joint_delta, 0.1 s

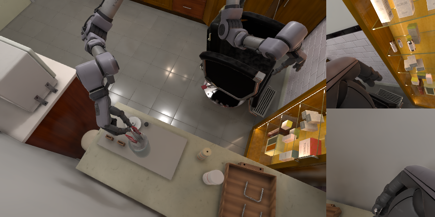R joints 16 50 104 50 -58 66, 606 -453 438, 45 59 -67, 80 -60 0, 0, tips 15 38 124, 21 53 125, 5 52 125, -12 43 55, -28 40 51. L joints 37 -12 88 -49 -112 72, 556 285 379, 11 -5 -99, -5 -100 5, 96, tips 15 12 123, 26 -105 124, 5 -106 125, -16 -106 122, -40 -102 103. Torso joints 680. Base. Camera 829 -397 1054, -37 13 -92, 33 94 0

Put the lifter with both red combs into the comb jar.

R500500495502503496500t501509497i500496499m500496498r500499501l500500500 B500500500
